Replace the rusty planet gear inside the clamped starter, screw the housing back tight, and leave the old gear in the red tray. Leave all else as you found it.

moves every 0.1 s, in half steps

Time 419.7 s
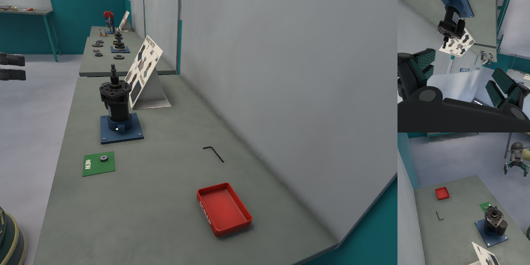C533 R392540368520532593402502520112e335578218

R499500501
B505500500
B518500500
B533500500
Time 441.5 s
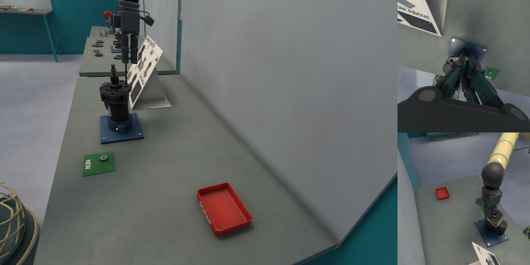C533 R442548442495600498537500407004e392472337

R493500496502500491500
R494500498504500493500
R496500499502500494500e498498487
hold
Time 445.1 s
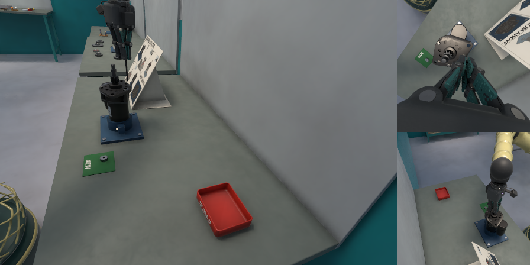C533 R438544440500600500566500575004e403489325

R520496478499564499500e489486488
R520498472499570499500e489486482
R515500468499572499500e487486478
R509504468499570499500e486484477
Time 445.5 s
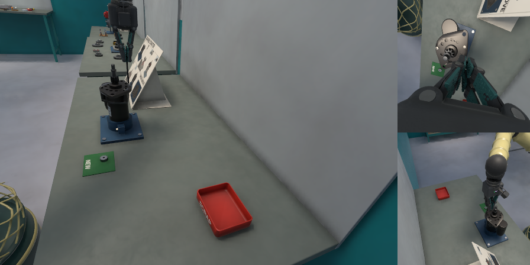C533 R442544434500600500592500538004e400486321

R504506469500568497500e486484474
R498508472499560499500
R496506478500548500500
R496506486500534500500
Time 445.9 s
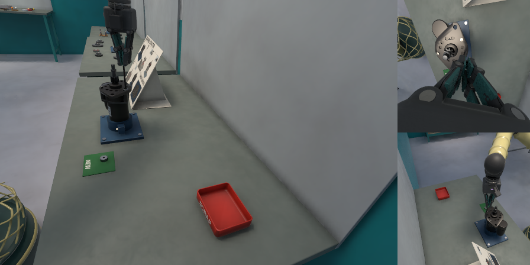C533 R442546428500600500600500491004e397483317

R495502493500516500500
R499500499500504500500
hold
hold
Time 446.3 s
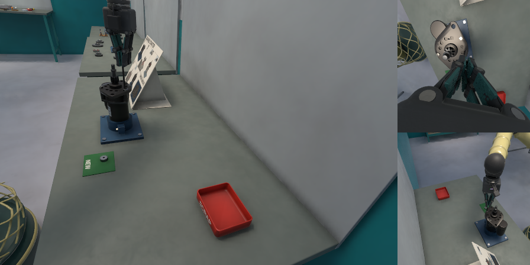C533 R442546427500600500599500486004e397482316

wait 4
R496500502
hold
R496500502
R497502500
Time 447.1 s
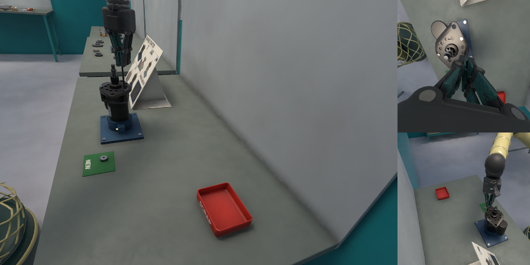C533 R442547428500600500599500486004e397482316

R500504500
R500506500
R500506500
R499506501
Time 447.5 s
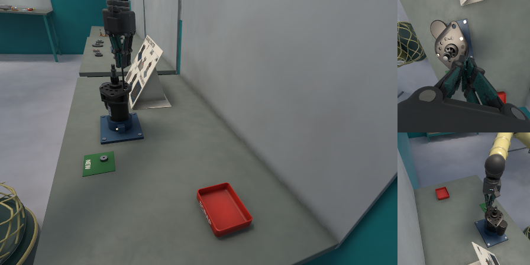C533 R442548427500600500599500486004e397483316

hold
hold
R497502500500484500500e505512497
R496502502501464501500
